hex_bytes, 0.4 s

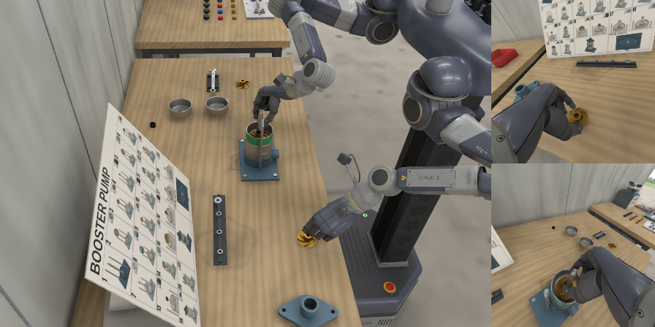R 64 786 992, -32 92 -22, -57 0 82, 17, tips 16 24 125, 16 68 126, 6 44 67, -10 41 60, -21 41 54. L 202 904 685, -24 92 31, 78 -1 63, 19, tips 15 -23 125, 15 -70 125, 6 -44 74, -10 -40 66, -21 -39 59. Base. Camera 959, 2 70 71, 100 -2 0

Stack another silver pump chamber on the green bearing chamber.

A768BF4C982A80B79A9067FA7058007FC8FD8018007F582D8017FF8218047F281C800800800800800800CD8800800800800800800800800800800800800800800800800800800
